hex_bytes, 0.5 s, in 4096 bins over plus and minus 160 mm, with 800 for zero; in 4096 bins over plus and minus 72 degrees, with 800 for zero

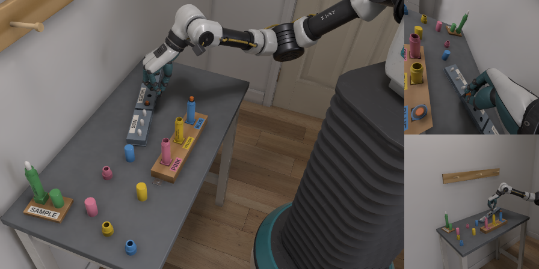R -93 714 900, 0 100 1, -91 0 -41, 1, tips 14 37 125, 25 53 126, 6 55 125, -10 41 61, -22 40 55. Base. Camera 833, 4 71 71, 100 -5 0

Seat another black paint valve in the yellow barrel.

CD47BC63E800800800FFF8008008007FA7EF7F9800800800800800800800800800800800800
